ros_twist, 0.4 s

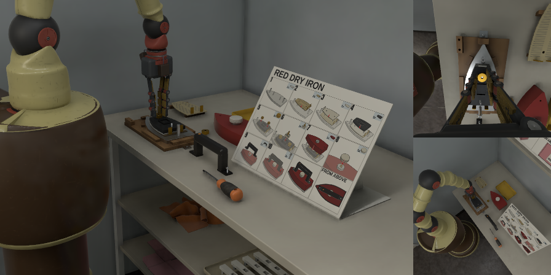R 459 37 71, 1 0 -100, 100 -7 1, 22. Base. Camera -667 -1412 701, 63 68 -37, 74 -68 1

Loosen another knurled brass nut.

twist: {linear: {x: 0.002, y: 0.000, z: 0.000}, angular: {x: -0.01, y: 0.00, z: 2.07}}
gripper: {position: 0.013}
cmd_vel: {linear: {x: 0.000, y: 0.000}, angular: {z: 0.000}}
